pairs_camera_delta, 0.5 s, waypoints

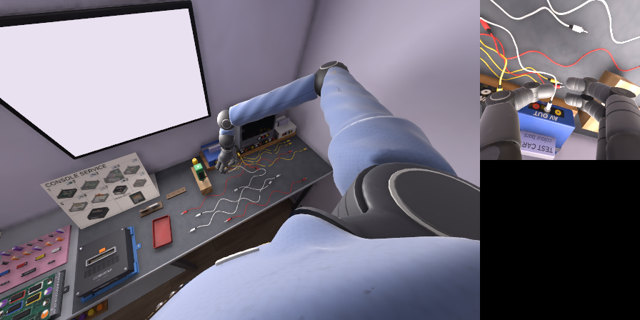R -77 45 993, -5 57 82, -70 57 -44, 16, tips 0 -20 159, 15 19 160, -15 19 160. Base. Head -29 52. Camera 926, 0 -62 -79

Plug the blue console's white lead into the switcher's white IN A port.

position x=+32 y=+37 z=-35 rotation rx=-0.2 ry=-22.0 rz=-26.8 grip=-1 thumb thumb_x=+0 thumb_y=+0 thumb_z=+0 index index_x=+0 index_y=+0 index_z=+0 middle middle_x=+0 middle_y=+0 middle_z=+0 | base forward=+0 left=+0 turn_left=+0.0
